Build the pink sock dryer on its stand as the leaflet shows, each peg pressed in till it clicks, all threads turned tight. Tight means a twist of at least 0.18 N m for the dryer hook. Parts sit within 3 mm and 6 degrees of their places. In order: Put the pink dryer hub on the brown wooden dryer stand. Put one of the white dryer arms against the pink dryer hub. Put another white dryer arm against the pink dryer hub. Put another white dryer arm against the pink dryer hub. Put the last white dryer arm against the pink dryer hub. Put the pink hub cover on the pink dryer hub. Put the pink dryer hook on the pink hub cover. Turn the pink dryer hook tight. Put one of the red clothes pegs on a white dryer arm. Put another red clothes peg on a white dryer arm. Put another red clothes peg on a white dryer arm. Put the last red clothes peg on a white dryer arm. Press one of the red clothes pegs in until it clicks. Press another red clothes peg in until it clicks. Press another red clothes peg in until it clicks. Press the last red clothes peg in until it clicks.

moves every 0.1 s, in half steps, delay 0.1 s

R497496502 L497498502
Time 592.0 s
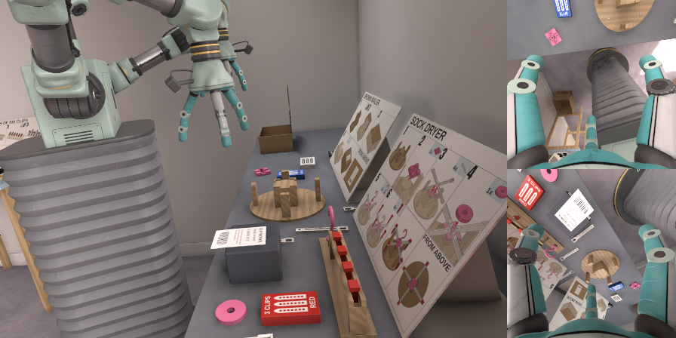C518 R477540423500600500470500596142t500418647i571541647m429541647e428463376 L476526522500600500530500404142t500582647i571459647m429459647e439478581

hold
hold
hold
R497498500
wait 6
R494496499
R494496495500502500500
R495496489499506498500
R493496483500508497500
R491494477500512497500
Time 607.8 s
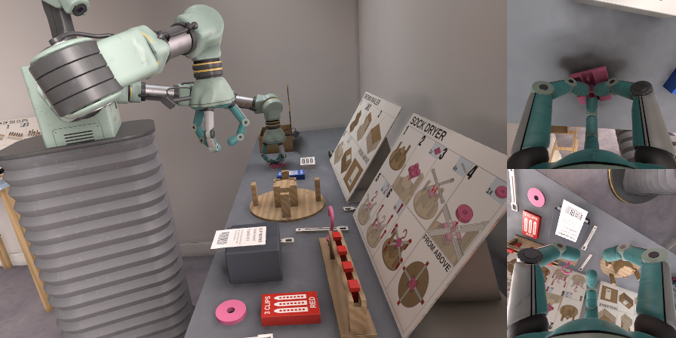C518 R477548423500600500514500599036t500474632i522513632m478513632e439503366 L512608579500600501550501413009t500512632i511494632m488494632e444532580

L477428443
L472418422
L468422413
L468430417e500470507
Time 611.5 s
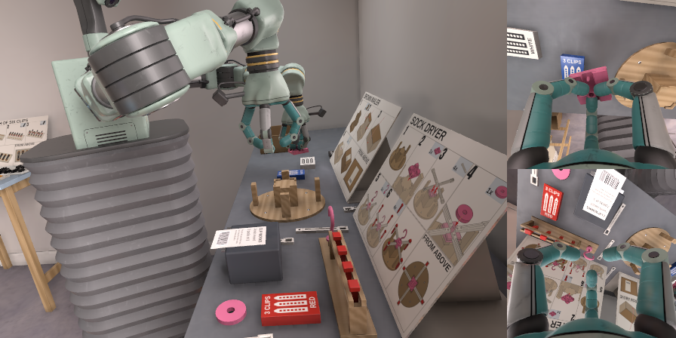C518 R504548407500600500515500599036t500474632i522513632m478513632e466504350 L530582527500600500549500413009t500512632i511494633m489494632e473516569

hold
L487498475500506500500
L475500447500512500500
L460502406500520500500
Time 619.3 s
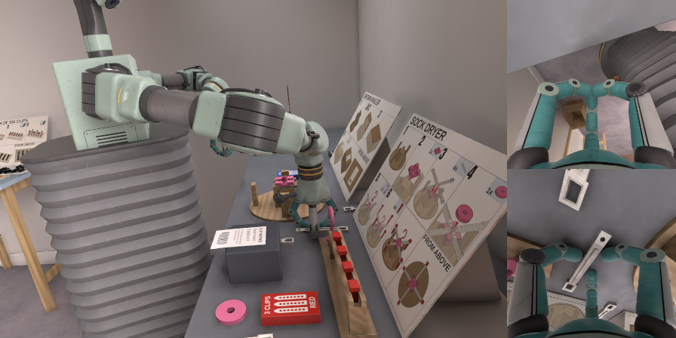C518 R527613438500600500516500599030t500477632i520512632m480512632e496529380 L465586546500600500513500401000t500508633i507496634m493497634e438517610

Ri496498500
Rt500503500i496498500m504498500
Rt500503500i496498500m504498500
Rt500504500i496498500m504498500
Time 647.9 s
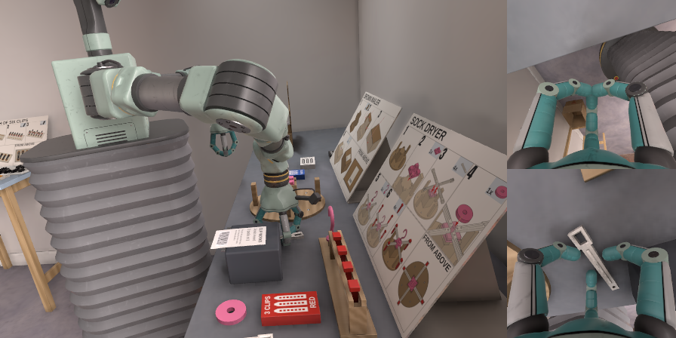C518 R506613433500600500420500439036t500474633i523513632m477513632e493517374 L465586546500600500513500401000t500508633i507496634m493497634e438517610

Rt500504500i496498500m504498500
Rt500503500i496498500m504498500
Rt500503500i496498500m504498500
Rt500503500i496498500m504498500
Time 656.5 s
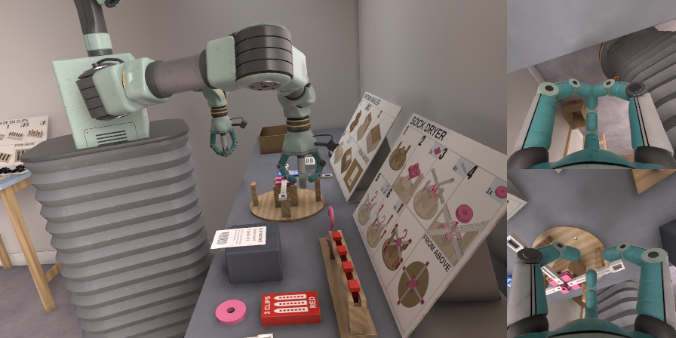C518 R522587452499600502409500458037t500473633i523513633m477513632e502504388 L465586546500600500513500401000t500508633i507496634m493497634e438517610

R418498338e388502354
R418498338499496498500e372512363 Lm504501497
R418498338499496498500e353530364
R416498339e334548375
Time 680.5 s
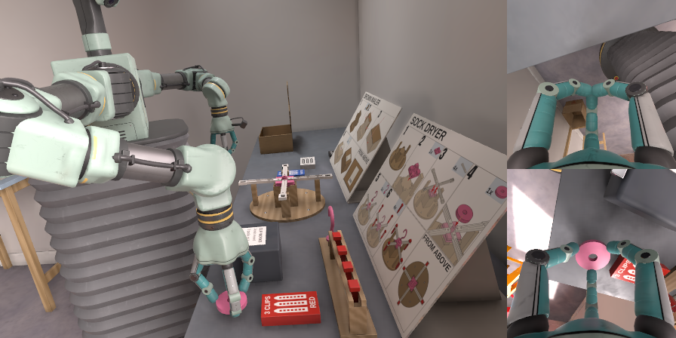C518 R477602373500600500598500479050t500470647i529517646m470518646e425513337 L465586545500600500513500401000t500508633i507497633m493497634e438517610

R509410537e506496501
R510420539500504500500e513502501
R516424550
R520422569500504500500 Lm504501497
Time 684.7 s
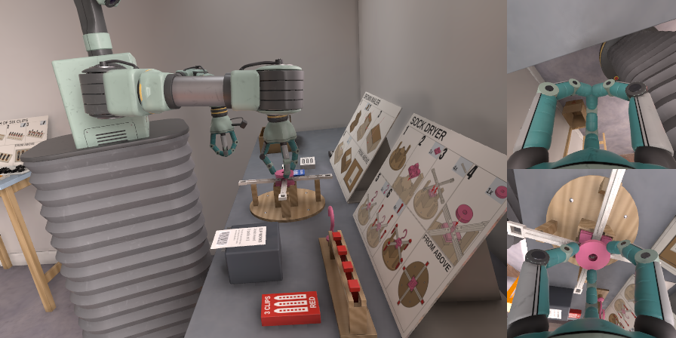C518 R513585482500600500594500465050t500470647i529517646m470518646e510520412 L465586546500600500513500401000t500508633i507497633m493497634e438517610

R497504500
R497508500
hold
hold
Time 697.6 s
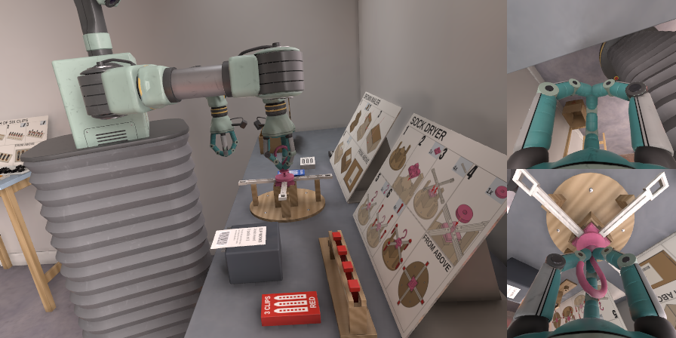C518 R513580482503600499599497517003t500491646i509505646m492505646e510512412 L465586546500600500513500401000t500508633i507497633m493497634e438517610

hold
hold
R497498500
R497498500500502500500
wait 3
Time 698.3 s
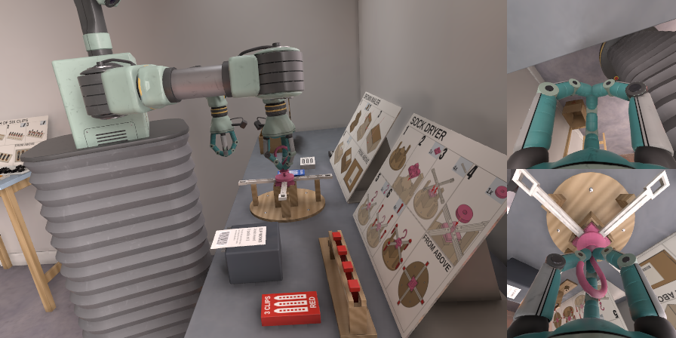C518 R513580481503600499599497516003t500491646i509505646m492505646e510512412 L465586546500600500513500401000t500508633i507497633m493497634e438517610

R497496500501500502500
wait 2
R497498500
R497502500
R497506500
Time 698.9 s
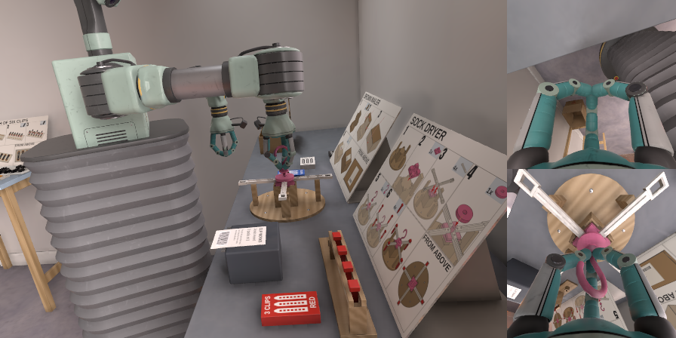C518 R513580482502600500599498516003t500491646i509505646m492505646e510512412 L465586546500600500513500401000t500508633i507497633m493497634e438517610

R497510500
R499510498
R499508498
hold
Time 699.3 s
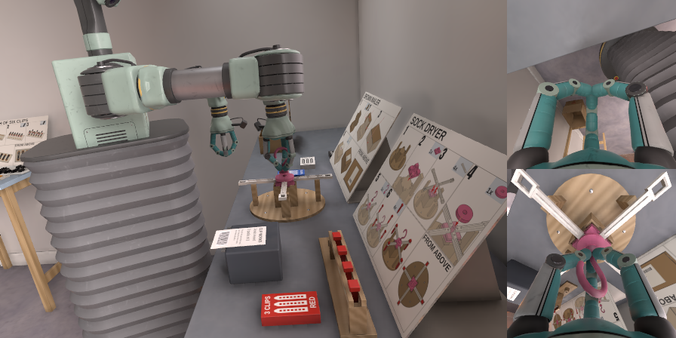C518 R513582482502600500599498516003t500491646i509505646m492505646e510513412 L465586546500600500513500401000t500508633i507497633m493497634e438517610

hold
hold
R497498500500528500500
R497498500500558500500
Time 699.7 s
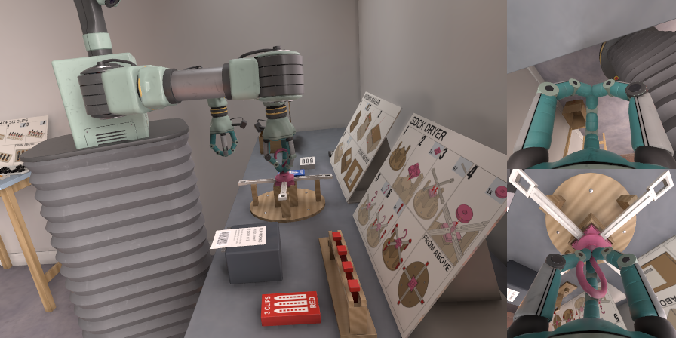C518 R513582482502600500599498516003t500491646i509505646m492505646e510514412 L465586546500600500513500401000t500508633i507497633m493497634e438517610

R497498500500594500500
R499498498500616500500e498538501
R499500498500632500500
R499498498500638500500
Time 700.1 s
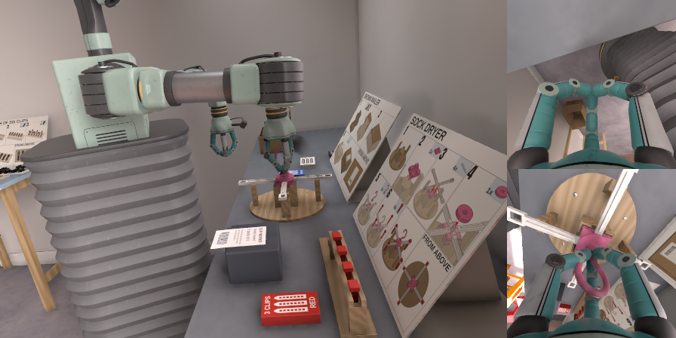C518 R513582482502600499595498469003t500491646i510505646m492505646e510516412 L465586546500600500513500401000t500508633i507497633m493497634e438517610

R499498498500642500500
R499500498500642500500t500507496i490497496m507493495
R499500498500642500500e494548502
R499500498500642500500
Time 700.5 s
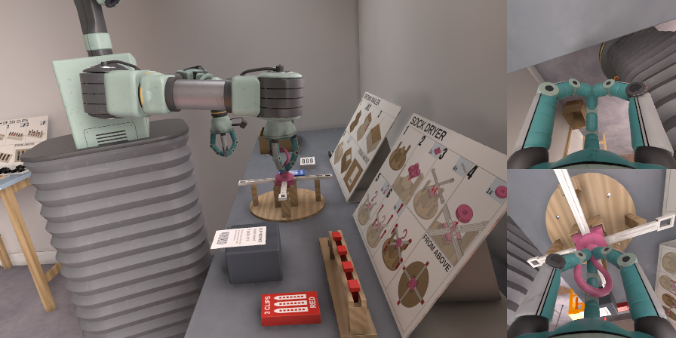C518 R513582482500600498548498412003t500491646i510504646m493506646e510523413 L465586546500600500513500401000t500508633i507497633m493497634e438517610

R498500497500642500500
R498500497500642500500
R498500497500642500500
R499500498498642501500
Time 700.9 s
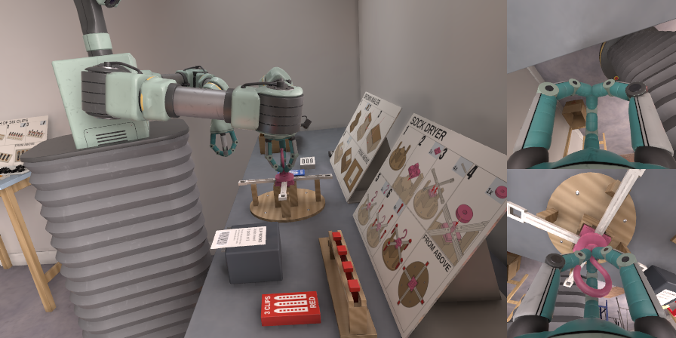C518 R513582482499600499475498403003t500491646i510504647m493505646e509530413 L465586546500600500513500401000t500508633i507497633m493497634e438517610

R499500498500642503500i489499495e494524499
R498500497501642502500e496516501
R498498497500642500500e498508497
R496498498500642500500e498506497
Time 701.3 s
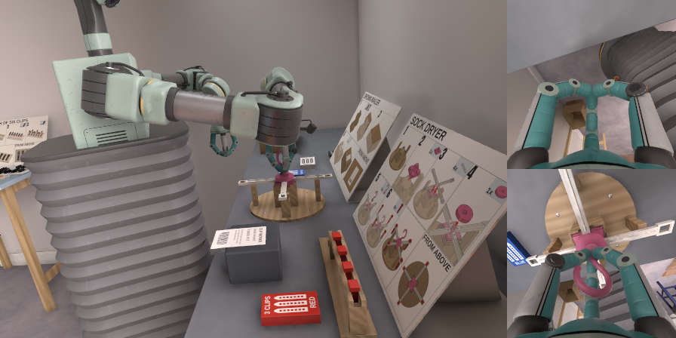C518 R513582482497600500415498447003t500491646i510504646m492505646e508534413 L465586546500600500513500401000t500508633i507497633m493497634e438517610

R496500498500642500500m506492495e498506497
R496500498500642500500e498506497
R496500498500642500500e498506497
R496500498500642503500e497510500
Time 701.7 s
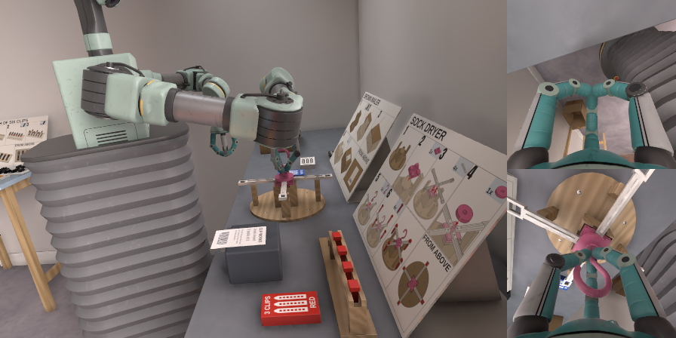C518 R513582482498600502402498520003t500491646i509504646m492505646e507535412 L465586546500600500513500401000t500508633i507497633m493497634e438517610

R496498498501644502500e499502498
R498498497501644502500e499502498
R499498498500642500500e500500500
R497500500500640500500e500500500
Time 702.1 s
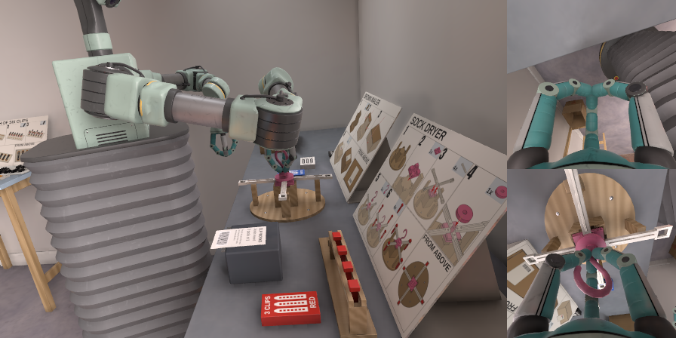C518 R513582482499600503443497582003t500491646i509504646m492505646e507535411 L465586546500600500513500401000t500508633i507497633m493497634e438517610

R497500500500628500500
R497498500500608500500
R497498500500574500500t501507497i489500496m507491495
hold
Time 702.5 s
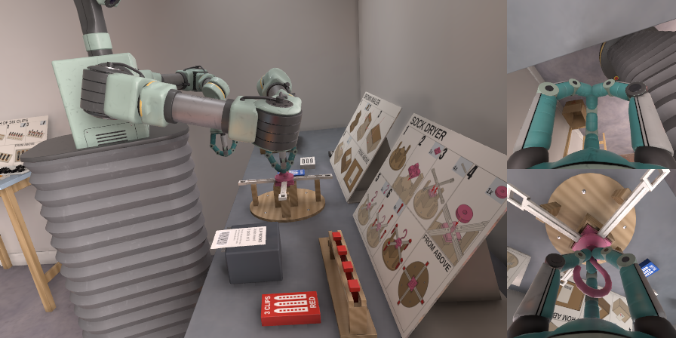C518 R513582482501600503505497600003t500491646i509504646m492505646e507536411 L465586546500600500513500401000t500508633i507497633m493497634e438517610

R497498500500518500500
R497498500
hold
hold
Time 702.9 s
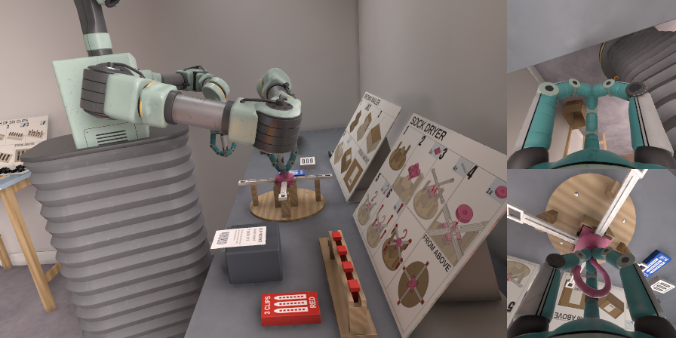C518 R513582482501600503518497598003t500491646i509505647m491505646e507537411 L465586546500600500513500401000t500508633i507497633m493497634e438517610

Rt500505497i492499496m506493496
Rt500502499i497500499m502498499
Rt500499500i501500500m499500500
Rt500498500i502501500m498501500
Rt500497500i503502500m497501500
Rt500496500i504503500m496502500
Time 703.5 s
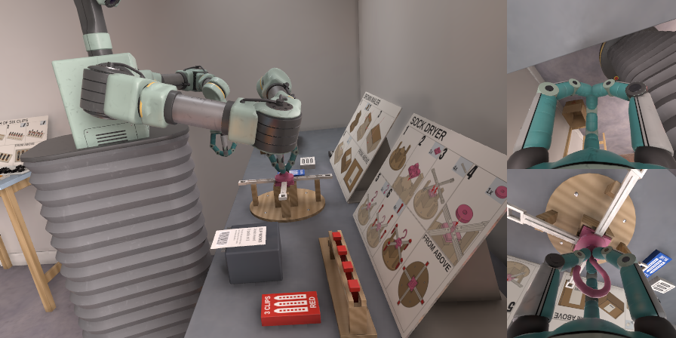C518 R513582482501600503518497598006t500490646i510505647m490506647e507537412 L465586546500600500513500401000t500508633i507497633m493497634e438517610

Rt500488500i510506500m490506500
Rt500480500i516510500m483509500
Rt500479500i518511500m482510500
hold
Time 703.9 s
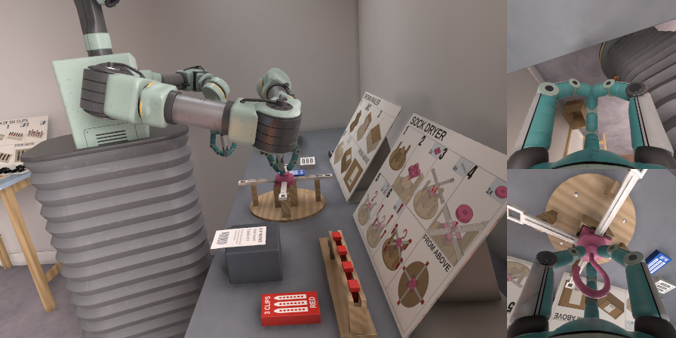C518 R513583482501600502518497598028t500478646i519511647m481511646e507537412 L465586546500600500513500401000t500508633i507497633m493497634e438517610

Rt500493500
hold
R499496498500494500500
R499486498498468501500
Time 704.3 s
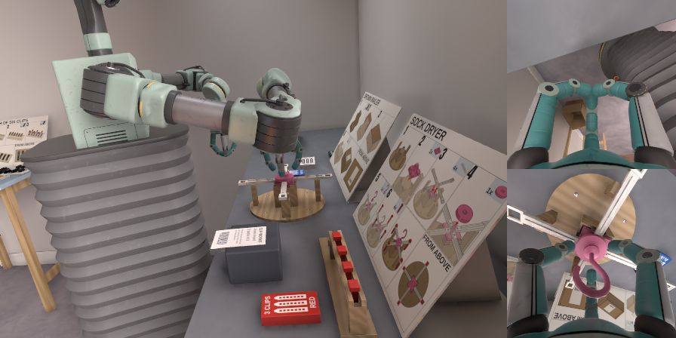C518 R513583482501600503518497598057t500463646i532518647m468518646e507537412 L465586546500600500513500401000t500508633i507497633m493497634e438517610

R499474498496436501500
R500458500496396501500
R500442500497368500500
R499432498498350501500
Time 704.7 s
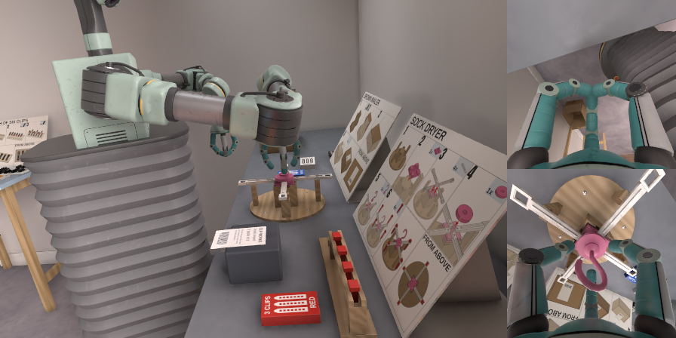C518 R513580482501600501491499600058t500463646i532519647m468518646e508533412 L465586546500600500513500401000t500508633i507497633m493497634e438517610

R499428498500342500500
R499430498500340500500
R497436500500338500500
R497454500500338500500
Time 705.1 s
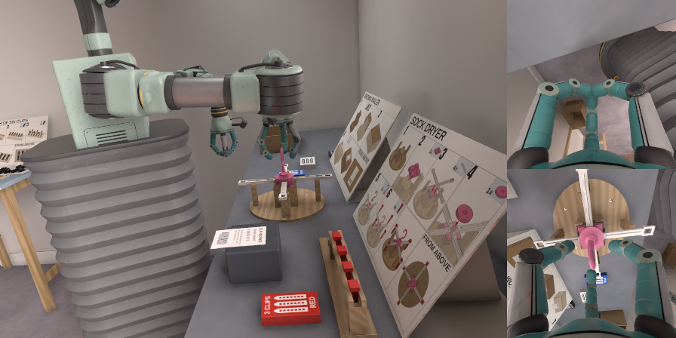C518 R513570482500600500422500562058t500463646i532519647m468518646e510518412 L465586546500600500513500401000t500508633i507497633m493497634e438517610

R497474500500338500500t500504500i496498500m503498500
R498488497502338499500m504498500
R498494494502338499500t500504500i496497500m504498500
R501496492502338499500t500504500i496497500m504498500
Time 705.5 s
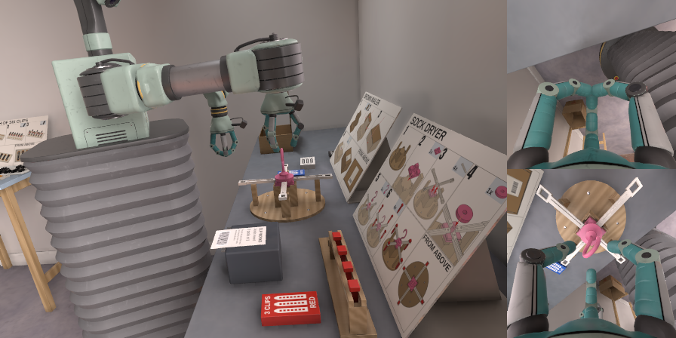C518 R513564482500600500402500480053t500466646i530517647m470517646e510508412 L465586546500600500513500401000t500508633i507497633m493497634e438517610

R504496492502338499500t500504500i496497500m504498500
R505498494500338500500t500504500i496498500m504498500
R508498497500338500500t500507498i490495497m510494497
R508498501500338500500t500502500i499500500m501499500
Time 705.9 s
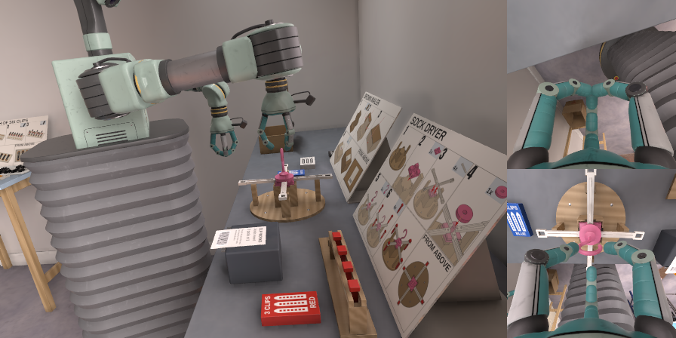C518 R514564481500600500451500413043t500471646i525514647m474515646e509502410 L465586546500600500513500401000t500508633i507497633m493497634e438517610

R511496505502338499500t500508498i490494496m510494496
R509498509502336499500t500498501i503502501m497502501
R506498513502340499500
R502498513502354499500
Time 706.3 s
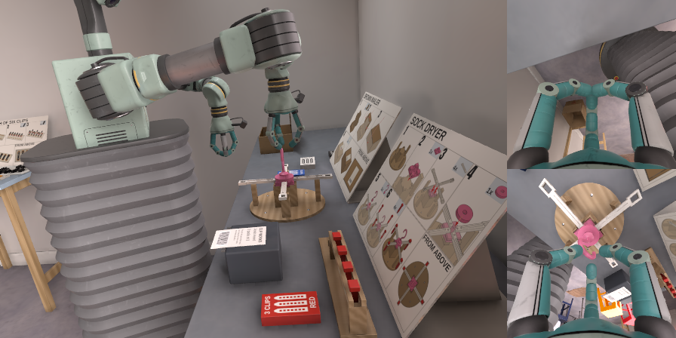C518 R516564481500600500535500406028t500477645i518511644m482511644e509497412 L465586546500600500513500401000t500508633i507497633m493497634e438517610

R499496513500376500500
R496496508500416500500
R496496505500452500500m499500501
R497498500
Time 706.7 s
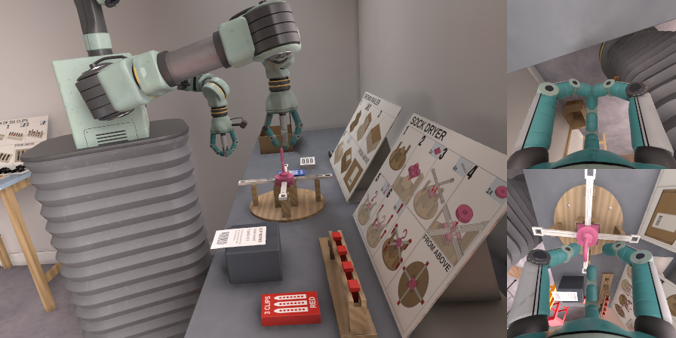C518 R516564484500600500587500451038t500472646i523514646m477514646e509493414 L465586546500600500513500401000t500508633i507497633m493497634e438517610

hold
hold
hold
R492498499500484500500
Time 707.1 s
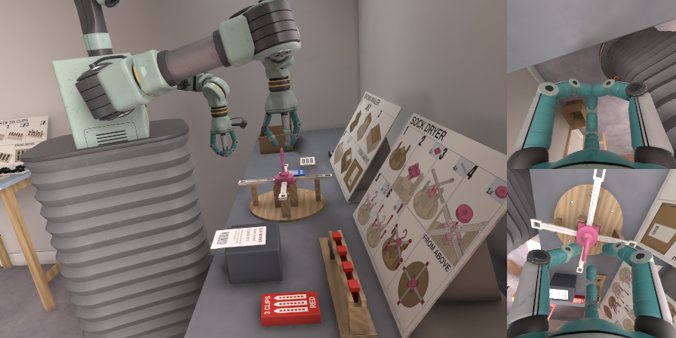C518 R516564484500600500591501459039t500472646i523514646m476514647e509493415 L465586546500600500513500401000t500508633i507497633m493497634e438517610

R484498499502462499500
R476498497502426499500
R474498494502396499500
R475498488500376500500
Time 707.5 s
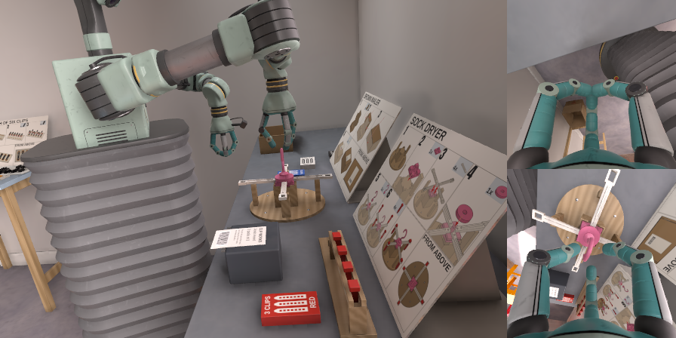C518 R514564484500600501598500481039t500472646i523514646m476514647e509492414 L465586546500600500513500401000t500508633i507497633m493497634e438517610

R480496482500370500500
R484498477500386500500
R487500478500412500500
R491512484500446500500
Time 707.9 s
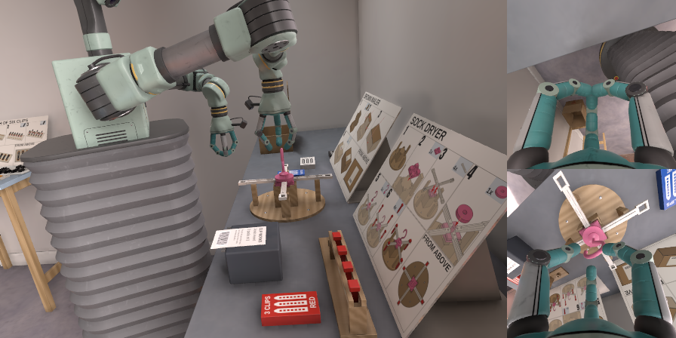C518 R511564481500600501590500544039t500472646i523514646m476514647e508489413 L465586546500600500513500401000t500508633i507497633m493497634e438517610

R493526490500472500500
R497536495
R499540498500500500500
R497530502500528500500
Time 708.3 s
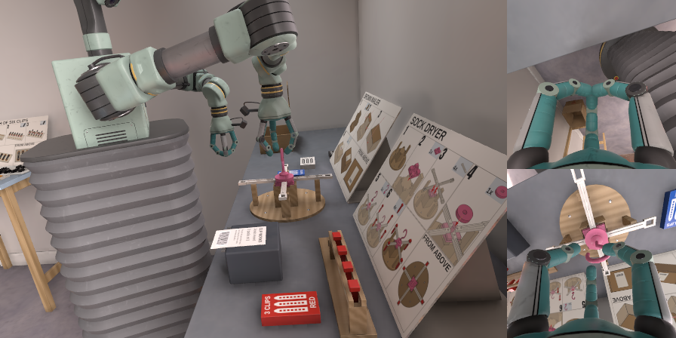C518 R510568480499600500581500559039t500472646i523514646m476514647e508490412 L465586546500600500513500401000t500508633i507497633m493497634e438517610

R495516506500562500500
R492504510500600500500e507528510
R495500513500626500500e507532507
R496500515500642500500e508536511 Lm504501497
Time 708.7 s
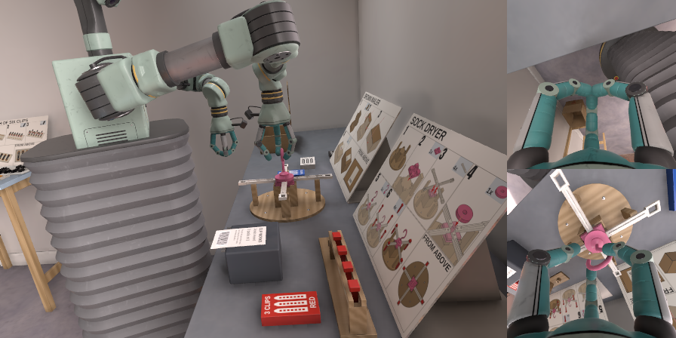C518 R510571481499600500595500530039t500472646i524513646m475514647e509494412 L465586546500600500513500401000t500508633i507497633m493497634e438517610

R500498517500650500500
R504498517500654500500
R506498515500654500500i501501501m501499499
R508500511500654500500
